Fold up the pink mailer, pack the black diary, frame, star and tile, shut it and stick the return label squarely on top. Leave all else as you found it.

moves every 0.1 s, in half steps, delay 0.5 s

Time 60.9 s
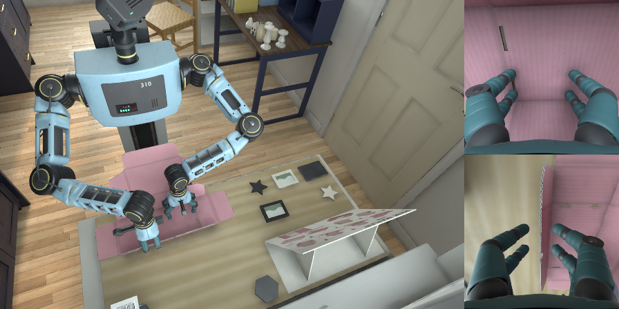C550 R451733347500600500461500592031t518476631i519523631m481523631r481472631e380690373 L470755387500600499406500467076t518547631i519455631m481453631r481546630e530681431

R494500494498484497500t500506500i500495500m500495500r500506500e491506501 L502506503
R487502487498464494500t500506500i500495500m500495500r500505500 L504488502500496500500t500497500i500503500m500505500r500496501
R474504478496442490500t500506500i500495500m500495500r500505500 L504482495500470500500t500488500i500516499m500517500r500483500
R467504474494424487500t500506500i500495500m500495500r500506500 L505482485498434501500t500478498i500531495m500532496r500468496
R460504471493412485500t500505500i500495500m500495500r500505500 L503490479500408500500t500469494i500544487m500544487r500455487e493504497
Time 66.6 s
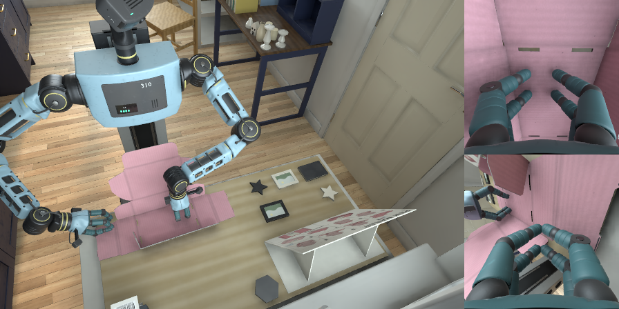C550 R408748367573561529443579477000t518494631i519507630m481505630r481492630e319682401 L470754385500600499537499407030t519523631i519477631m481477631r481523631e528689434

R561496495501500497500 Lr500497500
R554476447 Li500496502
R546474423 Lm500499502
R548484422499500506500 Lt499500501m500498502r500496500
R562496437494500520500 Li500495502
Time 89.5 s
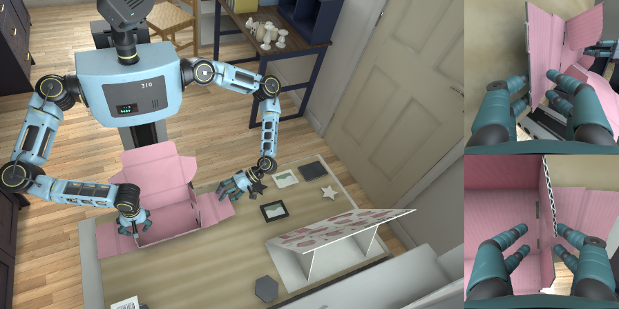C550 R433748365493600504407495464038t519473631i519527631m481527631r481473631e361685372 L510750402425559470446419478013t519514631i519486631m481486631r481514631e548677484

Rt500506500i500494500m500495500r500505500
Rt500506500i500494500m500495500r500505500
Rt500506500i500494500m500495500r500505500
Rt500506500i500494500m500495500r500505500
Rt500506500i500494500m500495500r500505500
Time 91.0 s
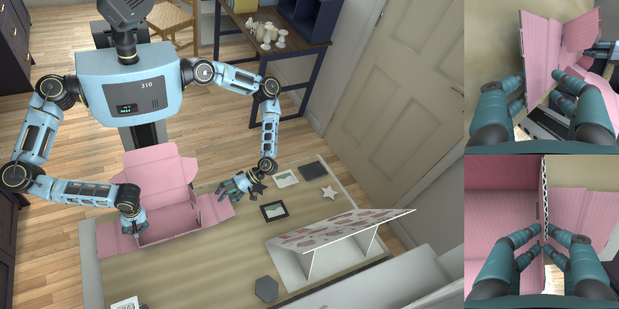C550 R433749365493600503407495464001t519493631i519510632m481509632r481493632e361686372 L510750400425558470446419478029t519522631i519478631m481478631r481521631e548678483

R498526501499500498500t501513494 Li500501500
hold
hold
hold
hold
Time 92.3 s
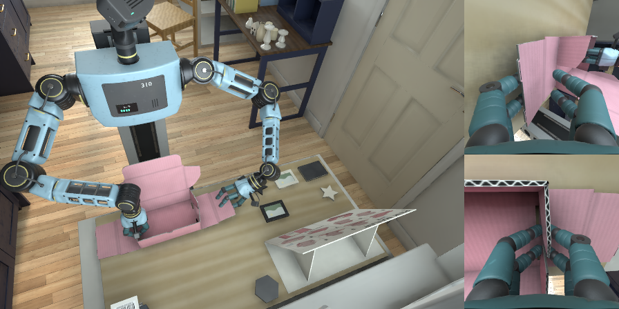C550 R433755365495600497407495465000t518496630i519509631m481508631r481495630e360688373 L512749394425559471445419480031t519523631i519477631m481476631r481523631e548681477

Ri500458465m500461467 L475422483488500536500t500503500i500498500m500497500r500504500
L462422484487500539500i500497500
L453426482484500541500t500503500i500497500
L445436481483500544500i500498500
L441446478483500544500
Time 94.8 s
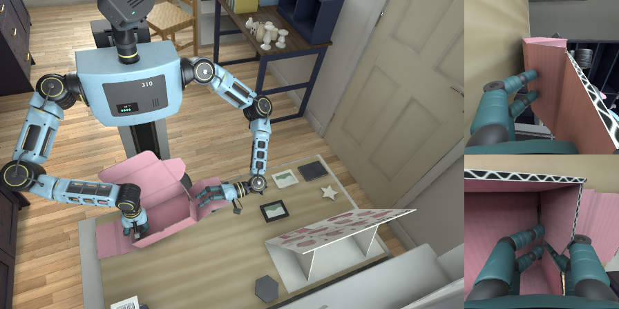C550 R433755365496600497407495465000t518498628i519510632m481509631r481497628e360687373 L490734383407514465487401496014t519516629i519486628m481487629r481514629e541693470

L485522495508500476500t500502501i500503500m500504499r500498500
L490530495499500498500t500503501i500501500m500501500r500501501
L493534497494500516500t500504501i500499500m500499500r500502501
L492532498491500523500i500498501r500503501
L489526498492500521500t500503501i500498501m500498501
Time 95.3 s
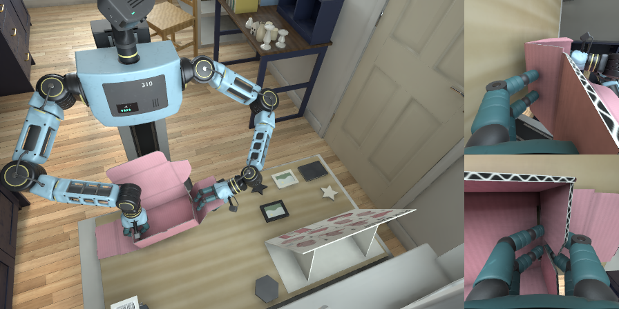C550 R433755365495600497407494465000t518498628i519510632m481509631r481497628e360687373 L488737383418548469455412483007t519511629i519488628m481488629r481510628e546684470

L489522498494500516500i500498501r500503500
Lm500499501r500502500
L485508495t500502500
Lt500501500i500502500m500503500r500499500
R498516501 Lt500498499i500506499m500506499r500496499
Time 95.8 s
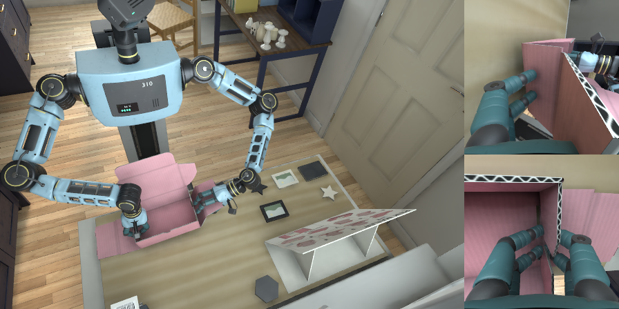C550 R433755365495600497407494465000t518498629i519510631m481508631r481497628e360687373 L489742383417547469456412484014t519515630i519485629m481485629r481513630e545685469

Lt500497499i500507499m500508499r500495498
hold
hold
hold
hold
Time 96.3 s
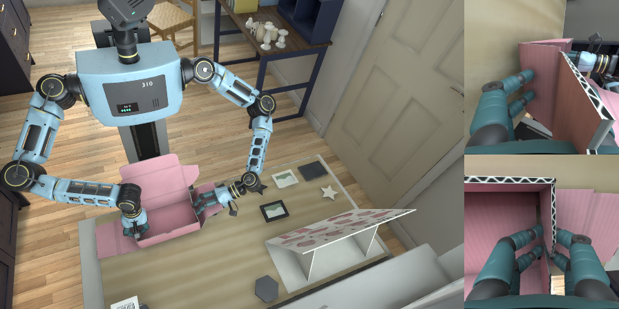C550 R433755365495600497407494465000t518498629i519509631m481508631r481496629e360687373 L489744383415543468460410485019t519517630i519482630m481482630r481515630e544688469

R498520501 L496492500502500499500i500504499m500504499r500498499
R498522501 L508484505502500496500t500499500i500501500m500501500r500499500
L520476509499500503500t500502500i500498500m500498500r500502500
L528472511494500513500t500505500i500495500m500495500r500505500
L536466512492500521500t500511501i500489500m500489500r500513501
L539462513490500525500t500519501i500478500m500479500r500521501
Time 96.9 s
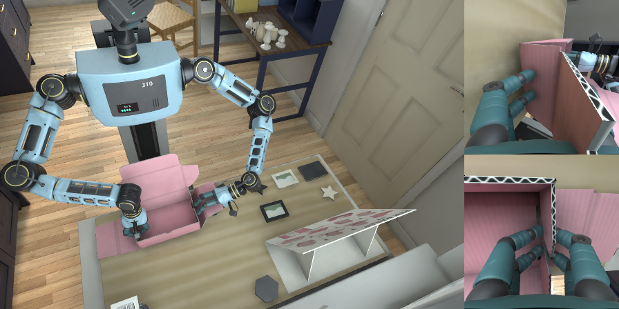C550 R433755365495600497407494465000t518498629i519509631m481508631r481496629e360687373 L489744383416543468459410485016t519515630i519483630m481482630r481514629e544688469

L542456514489500528500t500517501i500483501m500484501r500519502
L540452515489500531500t500512501m500490501
L534450512489502535500i500497501r500507501
L523448507488502536500
L502448499486500535500t500501500i500501500r500502500
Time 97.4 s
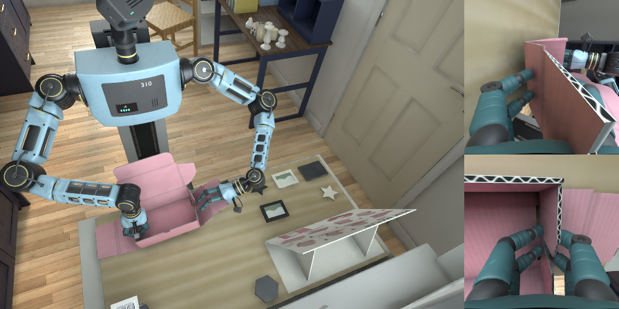C550 R433755365495600497407495465000t518498629i519509631m481508630r481496629e360688373 L493739385414539468464408487024t519519630i519479630m481478630r481517629e545686471

L482452490489500531500e494510494
L462462484492500524500
L452472481495500518500
L450484482497500514500
L456494483496500512500
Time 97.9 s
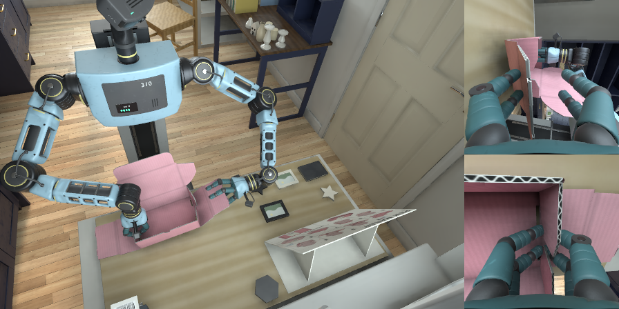C550 R433755365495600497407494465000t518498629i519509631m481508630r481496629e360688373 L500729388408518466483402494058t519536631i519462631m481463631r481536631e545686475

L466502488496500509500
L476504492497500507500
L487504494
hold
hold
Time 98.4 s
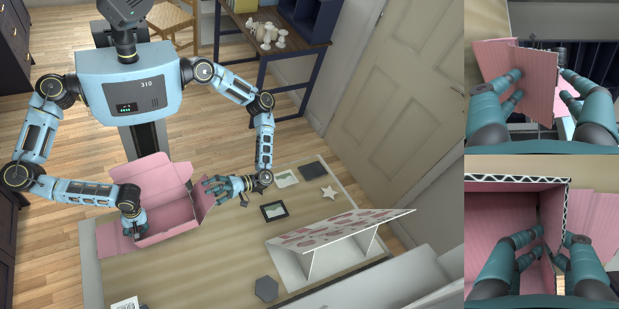C550 R433755365495600497407495465000t518498629i519509631m481508630r481496629e360687373 L494720385406497465503400501058t519537631i519463631m481463631r481537631e543689473

hold
hold
hold
L498502497
hold
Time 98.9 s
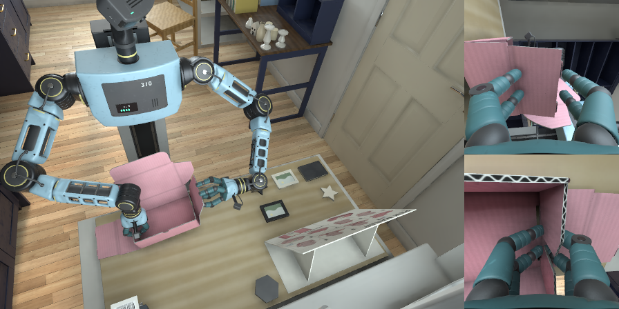C550 R433755365495600497407495465000t518498629i519509631m481508630r481496629e360687373 L490720383407492465508400503058t519537631i519463631m481463631r481537631e541692471

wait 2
L496502498496500512500t500501500i500499500m500499500
L495504496492500521500
L495506496489500528500
L495508496491500527500t500494500i500506500m500506500r500494500
L495508496494500520500t500488500i500512500m500512500r500488500
L495510496t500488500i500512500m500512500r500488500
L495512496t500496499i500507499m500507499r500493499
L494512499t500496499i500509498m500509498r500491498
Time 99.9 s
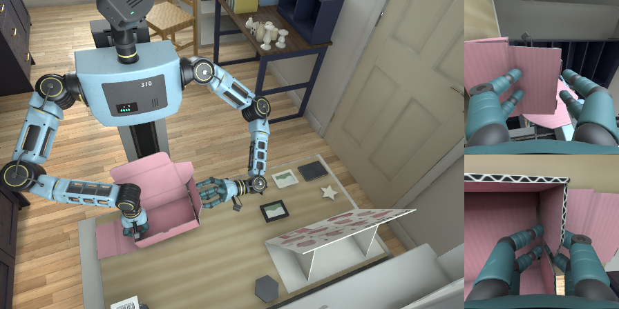C550 R433755365495600497407494465000t518498629i519509631m481508630r481496629e360687373 L489720383407486466513401505059t519537631i519463631m481463631r481537631e540694470

L496514498501500497500i500506498m500506498r500494498
L496516498i500504499
L498516497501500494500t500494499i500507499m500507499r500493499
L498516497501500494500t500494499i500507499m500507499r500493499
Lt500501501i500496502m500496502r500504502
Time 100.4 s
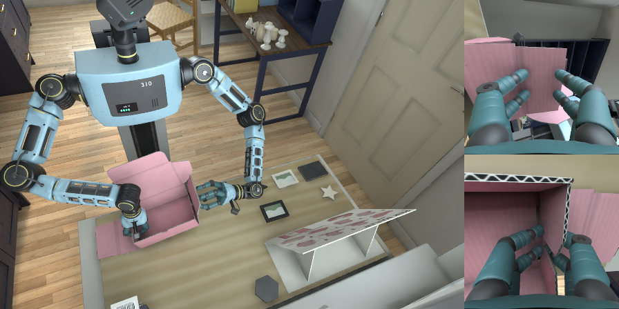C550 R433755365495600497407495465000t518498629i519509631m481508630r481496629e360687373 L489722383410472467526404510037t519527631i519474631m481474631r481526631e535700468

L499506498i500492503
Li500489503m500491503
Li500491502m500493501
Lm500497501
Li500495501m500499500r500501500
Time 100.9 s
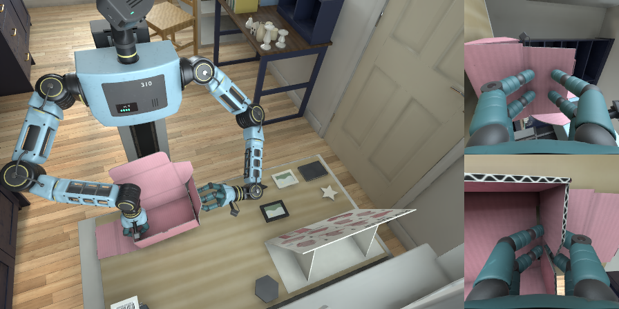C550 R433755365495600497407495465000t518498629i519509631m481508630r481496629e360687373 L488725383409475467523403509021t519520630i519483629m481483629r481517629e535701467

Lm500501500
L499506498504500495500t500495500i500499500m500505500r500494500
L499514498506500487500i500501500r500494500
L499524498508500479500t500495500m500505500
L500530500508500476500t500499500i500502500m500502500r500498500
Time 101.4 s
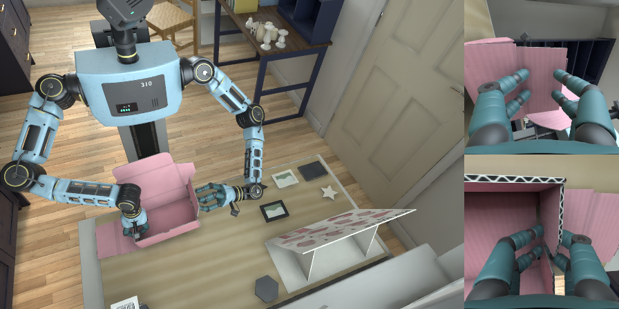C550 R433755365495600497407494465000t518498629i519509631m481508630r481496629e361687373 L489726383409475467523403509034t519524631i519474631m481475631r481524631e535701467

L500534500508500476500t500494498i500510497m500509497r500491497
L502534499509500477500t500489496i500518494m500517494r500483493
L503530498508500479500t500486495i500521492m500521492r500479491
L502524499508500479500t500494498i500511497m500510496r500490496
L502514499510500470500t500510504i500492504m500490504r500512505
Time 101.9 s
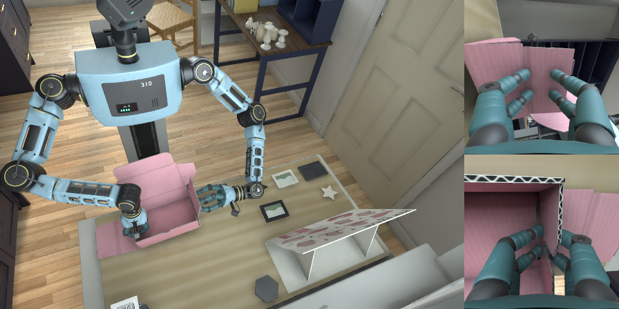C550 R433755365495600497407494465000t518498629i519509631m481508630r481496629e361687373 L489728383407484466515401506027t519519631i519476631m481479631r481519631e536699467

L499504498515500457500t500511504r500513505
L496498498519500445500t500510504
L492500498524500437500t500505502
L488504496522500438500t500503501r500504501e535432495
L487508494520498442500r500502500
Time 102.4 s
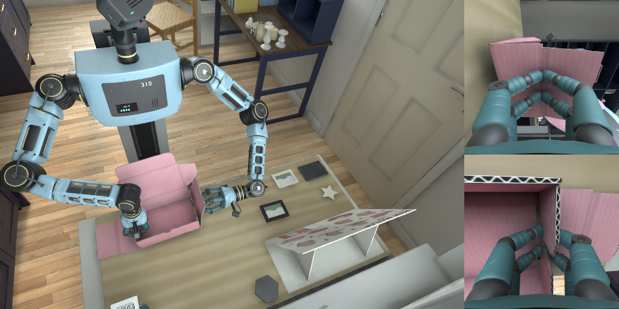C550 R433755365495600497407494465000t518498629i519509631m481508630r481496629e360687373 L489735383406500465500400500000t519508627i519494625m481493627r481505626e538697468

L487518494515498460500
L487528494505500485500r500502501
L490534495498500508500r500503502
L490536495494502520500r500505502
L490532495492500521500r500506503
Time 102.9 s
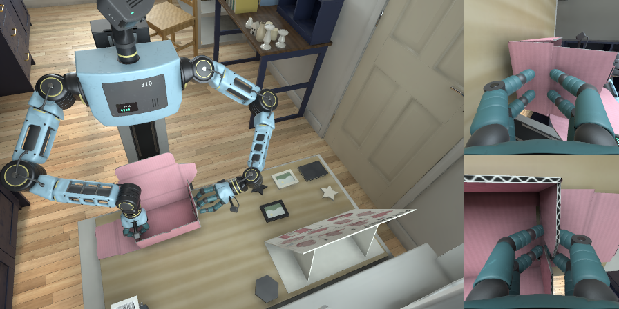C550 R433755365495600497407494465000t518498629i519509631m481508630r481496629e360687373 L489737383416544469459410485021t519519631i519482631m481482631r481517631e545685470

L487526494494500516500r500507503
R496524500 L485520495496500509500t500505501
Lr500507503
Lr500507504
L482508495500500500500
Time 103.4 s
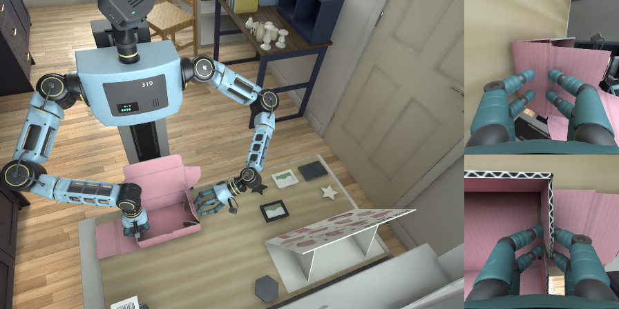C550 R433755365495600496407494465000t518498628i519510631m481508630r481496629e360687373 L489741383419549469454413483018t518517631i519482631m481482631r481514629e546684468

hold
Lt501501501
Lr500506504
Lt501500501
Lr500507504
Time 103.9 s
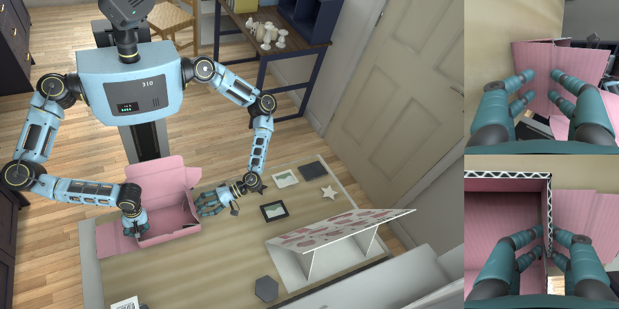C550 R433755365495600496407494465000t518498628i519510631m481508630r481496629e360687373 L490744383415541468461409486022t518520631i519482631m481482631r481518630e544687468

L482508495499500503500
L489508498495500518500
L496506498489498531500t500507500i500493500m500493500r500515503
L497504499485498540500t500515499i500487500m500487500r500524502
L497502499484498541500t500515498r500525500
L496500498489498531500t500508499i500492500r500520499
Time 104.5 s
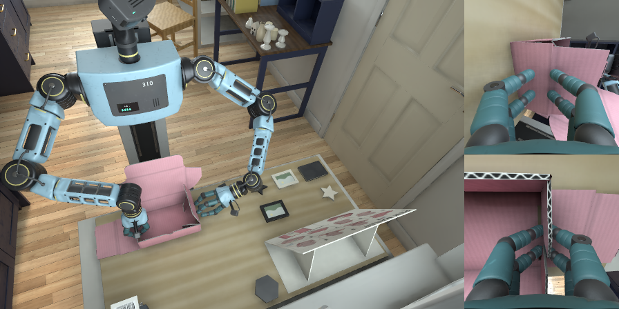C550 R433755365495600496407494465000t518498628i519510631m481508630r481496629e360687373 L490743383414541468462409486021t519519632i519482631m481482631r481517631e544687468

L498496497493498519500t500500499r500511498
L498492497t500497500r500505498
L497490499t500497500r500499499
L496490498499500498500r500496499
L496490498501500497500r500494499
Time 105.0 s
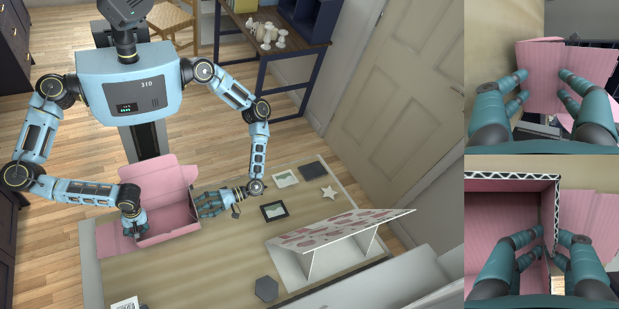C550 R433755365496600497407495465000t518498629i519509631m481508630r481496629e360688373 L489743383407517466484401494046t519533631i519472631m481472631r481537633e540694467

L496492498503500493500r500492499
L493494497506500487500r500492500
L488496496511500472500r500493500
L484496494515500457500t500496500i500504500m500505500
L483498492519500448500r500495500
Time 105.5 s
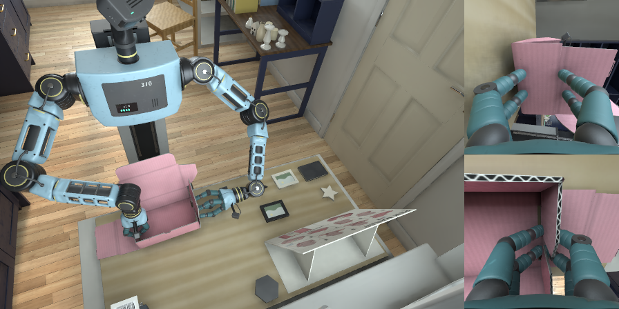C550 R433755365496600497407495465000t518498628i519509631m481508630r481496629e360688373 L489741383407511465489401497045t519531631i519470631m481469631r481541631e538696467

L481500493521500447500i500505500r500490500
L481504493519500448500t500496501i500505500m500505500r500496501
L484506494515500457500t500491501i500505500m500505500r500490501
L494508494t500496500i500505500m500505500r500496500
L501510497503500493500t500495500i500505500m500505500r500495500
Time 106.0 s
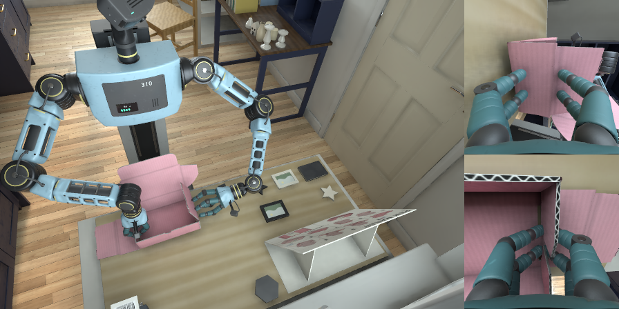C550 R433755365495600497407494465000t518498628i519510631m481508630r481496629e360687373 L488740383410526466475404491045t519531631i519470631m481470631r481533631e542691469

L504512500498500508500t500500499i500504500m500505500r500501500
L506512498495500518500t500492498i500507498m500507498r500489497e495514503
L506512501493500519500
L504512500495500518500m500503498
L503512501496500512500
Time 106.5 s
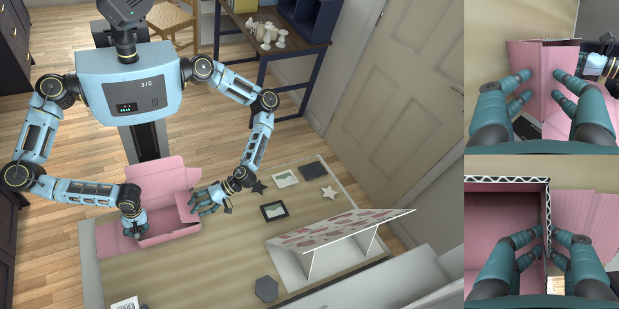C550 R433755365495600496407494465000t518498629i519509631m481508630r481496629e361688373 L486741382424558471445419480030t519524631i519478631m481478631r481524631e546682466

L502514499498500508500t500496499m500502499r500493498
L500514500499500506500
L500514500m500502500
Lt500495499i500499500
Li500501500
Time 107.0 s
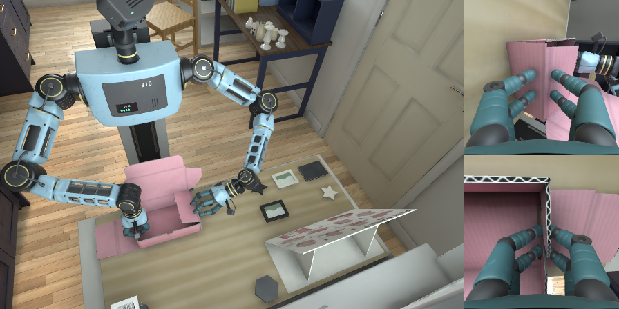C550 R433755365495600496407494465000t518498629i519509631m481508630r481496629e361688373 L487742382418548469455412484021t519521631i519484629m481484629r481521630e545684467

L499510498
hold
hold
Rt501524484i500459468m500462470r500535472
Rt500512493i500477488m500479489r500519489
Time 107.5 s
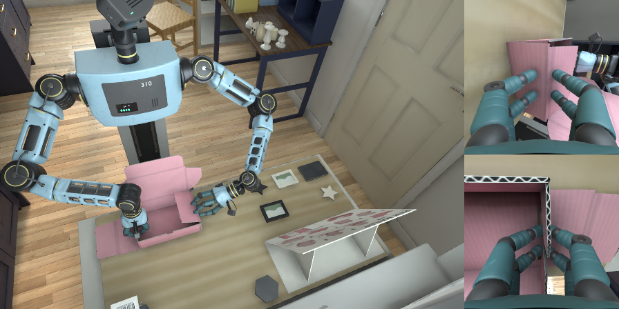C550 R433755365495600496407494465000t518498629i519509631m481508630r481496629e361688373 L488743382416544468459410485021t519522631i519485629m481485629r481523630e545686467

Rt500499500i500501500m500501500r500499500
Rt500498500i500503500m500503500r500498500
Rt500496500i500505500m500505500r500496500
Rt500493501i500506501m500507501r500493501
Rt501490502i500507502m500508502r500490503
Rt501488503i500508503m500509503r500488504
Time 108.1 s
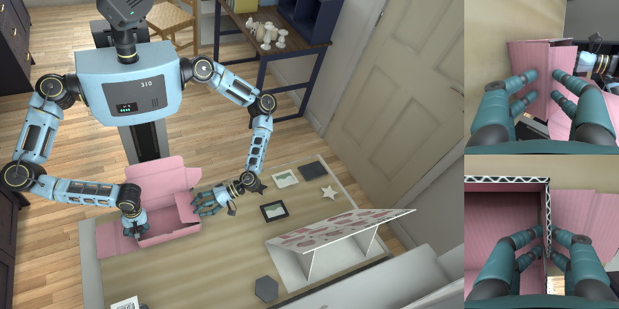C550 R433755365495600496407494465000t518497629i519509631m481508630r481496629e361688373 L488743382416544468459410485020t519523631i519486629m481486629r481523630e545686467

Rt501487503i500509502m500510503r500487504
R497486499t501486504i500510503m500512504r500485505
R499436498t501486504i500511503m500512504r500483505
R508384497503500493500t500492503i500505502m500506502r500491503
R517350501507500481500t500507498i500491497m500490497r500510497
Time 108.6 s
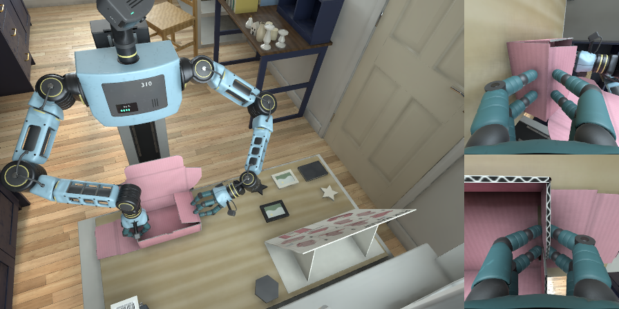C550 R433755365496600497407495465000t518494628i519510629m481510629r481494628e361688373 L488743382416544469459410485020t519523631i519486629m481486629r481523630e545686467

R549362507514500463500t499517494i500478491m500477491r500525490
R591396516522500446500t500524489i500468483m500467483r500534482
R628436525526500433500i500474486r500526485
R647468534528500428500t500493504i500510505m500508504r500490504
R648490543527500426500
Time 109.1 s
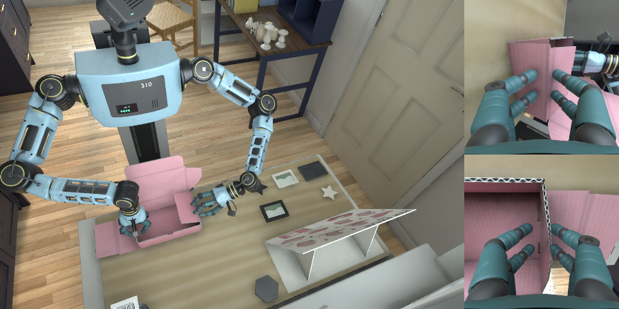C550 R433746364497600498407496465025t519479632i519520632m481521632r481480632e359685372 L488743382416544469459410485021t519523631i519486629m481486629r481523630e545686468

R638502545524500430500
R606520539518500446500
R565542525510502467500i500503501
R531556511m500501500
R509562504
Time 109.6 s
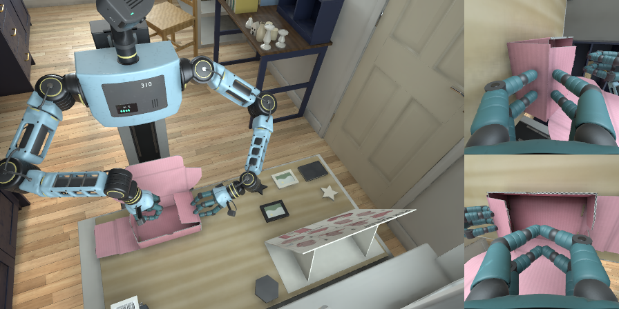C550 R450726368529595511411530466000t519493627i519504626m481506627r481496627e360684371 L488743382416544469458410485021t519523631i519486629m481486629r481523630e545686468

R500560500
R498560501
R498558501 Lm500499500r500493499
R501556502m500503501
R504552502i500503501 Li500501500m500501500r500492499
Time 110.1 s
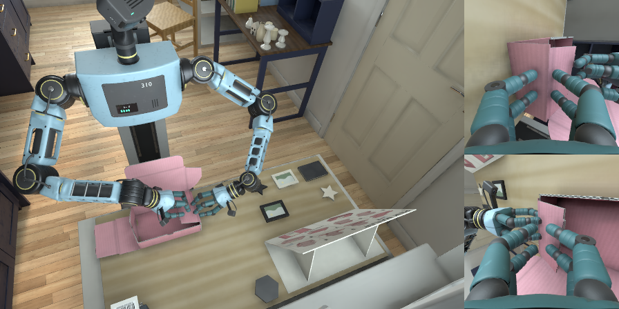C550 R475730376561576523429566473012t519486631i519514631m481514631r481486631e366694376 L488743382416544469458410485021t519523631i519486629m481486629r481523630e545686468

R509548504i500504501m500504501 Lt500492498i500504499m500504499r500489498
R514542508i500502501m500502501 L500500500497500507500t500491498i500505499m500505499r500488497
R520532509 L501490502494500516500t500490497i500507498m500507498r500487496
R524520511t500499500i500499500m500499500 L500488500493500519500t500490497i500509497m500509497r500486496
R526510512 Lt500491498i500511496m500510497r500487496
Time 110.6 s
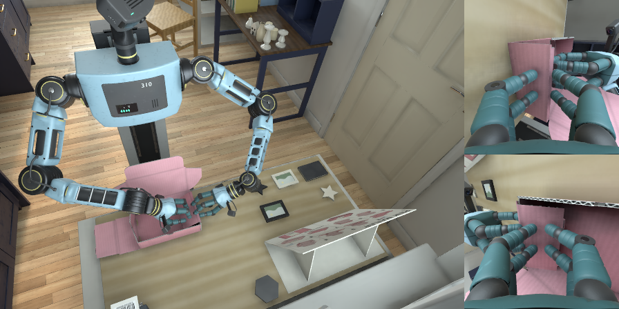C550 R475743376563574523430567474010t519486631i519512630m481512630r481486631e366698379 L488744382416545469458410485019t519522631i519486629m481487628r481522631e545686468

R524504511t500497501r500498501 Lt500499501i500503500m500503500r500497500
Rt500495502r500496502 Lt500500501i500501500
Rr500494503 L493498500t500500501i500501501m500502500r500499501
Rt500492503r500492503 Lt500498500m500501501r500496499
Rt500491504r500490504 Li500500501m500500501r500497499
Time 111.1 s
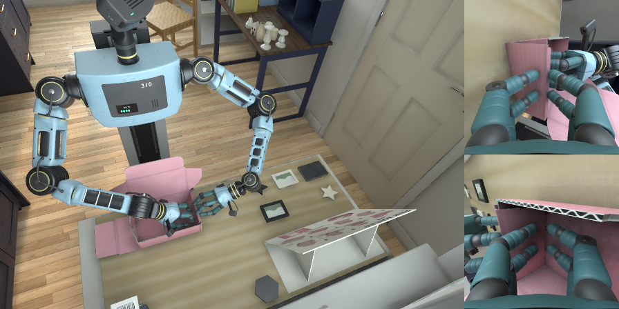C550 R478751377563574523430567474011t519488630i519515632m481516632r481487630e370701381 L488742382414539468464408487010t519515629i519489628m481489628r481515629e544687468

Rt500490504r500489504 Lt500499500i500499501r500499500
Rt500489504r500488504 Li500499501m500499501
Rt500488504r500488504 Lt500501501i500498502m500498502r500501501
Rt500488504r500487504 Li500497502r500501501
Rt500487504r500486504 Lm500497502
Rr500486504 Lt500504500i500494502m500494502r500504500
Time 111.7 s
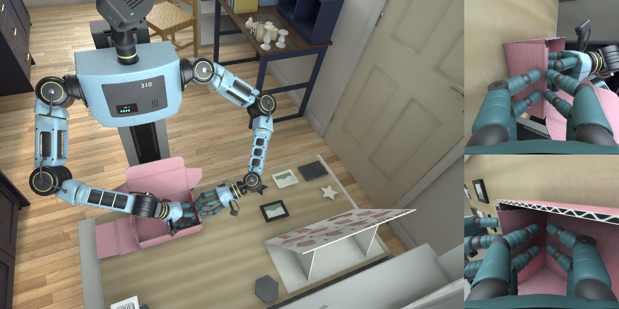C550 R480752378563574523430567474008t519490629i519515631m481515631r481491629e371701381 L489742382413537467465407488005t519512630i519490628m481490628r481511629e544688469

Rt500486503r500485504 Lt500504500r500504500
Rt500486503 Lt500505501i500491503m500491503r500505501
Rt500486503r500485504 Lt500503500i500490503m500490503
Rt500486503r500485504 Lt500502500i500489503m500489503
R513498509 Li500489504m500490503
R515498509r500485504 Li500489504r500501500
Rt500487503 Li500490504m500495502
Li500490504
